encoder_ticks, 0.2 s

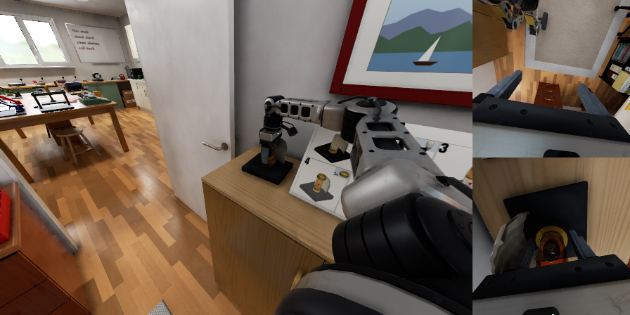R joints 116 74 -124 64 -81 86 157, 418 -586 63, 0 -1 -100, -18 98 -1, 68. L joints 21 140 17 97 -31 115 -161, 226 335 409, 0 0 -100, 0 100 0, 110. Torso joints 417. Base. Head -46 30. Camera 103 -65 400, 60 -62 -50, -72 -70 0
3372,2893,642,2779,1131,3023,3836,68,2292,3643,2237,3154,1694,3359,219,110,417,0,0,2048,1526,2390

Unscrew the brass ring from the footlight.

3372,2893,642,2779,1131,3023,3836,45,2292,3642,2237,3154,1694,3359,219,110,417,0,0,2048,1526,2390
